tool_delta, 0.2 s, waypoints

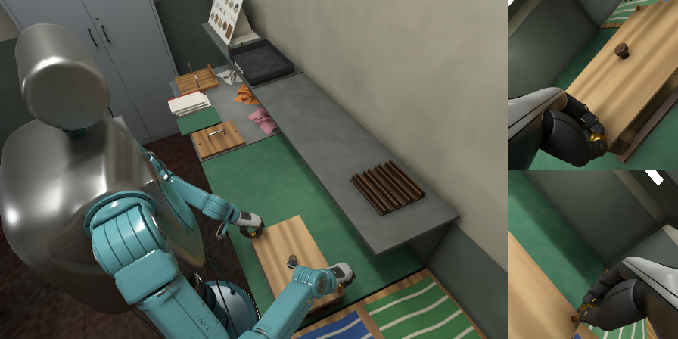R 144 932 358, 7 100 0, 87 -6 49, 8, tips 15 39 125, 21 61 126, 3 63 127. L -125 964 566, -6 100 1, -97 -6 -23, 9, tips 15 -38 123, 23 -62 126, 3 -62 126. Base. Camera 1064, -9 73 68, 99 12 0

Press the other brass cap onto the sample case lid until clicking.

R498500509500500500492t499517494i499493498m501487495 L500499498500500500491t500475490i498501500m502511496 B500500500
